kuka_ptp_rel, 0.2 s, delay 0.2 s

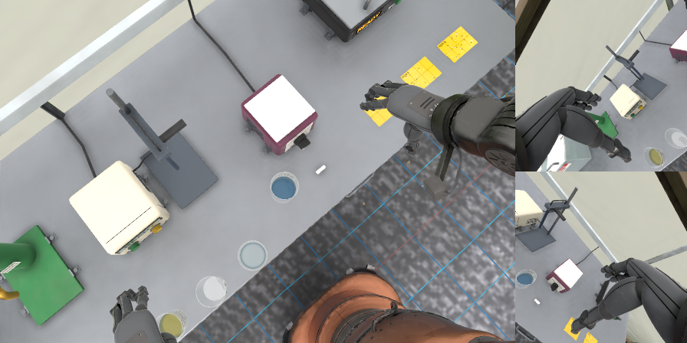R joints -30 11 -26 91 -22 44 11, 522 -203 488, 0 0 -100, 100 0 0, 81, tips 13 -10 103, 18 89 104, 3 90 105, -11 90 102. L joints -22 10 -21 88 -20 46 5, 523 237 499, 0 0 -100, -100 0 0, 81, tips 13 10 103, 18 -89 104, 3 -89 105, -11 -90 102. Torso joints 249. Camera 503 72 1074, 16 -13 -98, -65 -76 -1

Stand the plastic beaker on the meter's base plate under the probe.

R: PTP_REL {A1 -0.27, A2 -0.09, A3 -0.27, A4 0.41, A5 -0.11, A6 -0.29, A7 0.16}
L: PTP_REL {A1 -0.22, A2 -0.10, A3 -0.26, A4 0.37, A5 -0.04, A6 -0.27, A7 0.06}
SET_torso({t1 -18.7})
